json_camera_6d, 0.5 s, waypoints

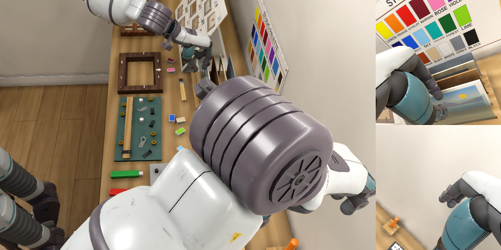R 147 114 497, -4 64 76, 94 -24 25, 119, tips 21 -14 152, 30 130 154, 6 130 155. L 41 -205 1295, 11 63 77, -93 33 -15, 2, tips 21 -42 153, 24 -74 155, 8 -54 92. Base. Camera 988, 4 -64 -76
{"right": {"position": [0.147, 0.114, 0.497], "rotation": [-0.339, -0.727, 0.597, 0.940, -0.236, 0.247], "gripper": 0.119, "thumb": [0.021, -0.014, 0.152], "index": [0.030, 0.130, 0.154], "middle": [0.006, 0.130, 0.155]}, "left": {"position": [0.041, -0.205, 1.295], "rotation": [0.346, 0.700, -0.625, -0.932, 0.331, -0.145], "gripper": 0.002, "thumb": [0.021, -0.042, 0.153], "index": [0.024, -0.074, 0.155], "middle": [0.008, -0.054, 0.092]}, "base": [0.000, 0.000, 0.000]}

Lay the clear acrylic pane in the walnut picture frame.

{"right": {"position": [0.147, 0.114, 0.497], "rotation": [-0.339, -0.727, 0.597, 0.940, -0.236, 0.247], "gripper": 0.119, "thumb": [0.021, -0.014, 0.152], "index": [0.030, 0.130, 0.154], "middle": [0.006, 0.130, 0.155]}, "left": {"position": [0.039, -0.197, 1.305], "rotation": [0.346, 0.700, -0.625, -0.932, 0.332, -0.144], "gripper": 0.002, "thumb": [0.022, -0.041, 0.154], "index": [0.024, -0.074, 0.155], "middle": [0.008, -0.054, 0.093]}, "base": [0.000, 0.000, 0.000]}
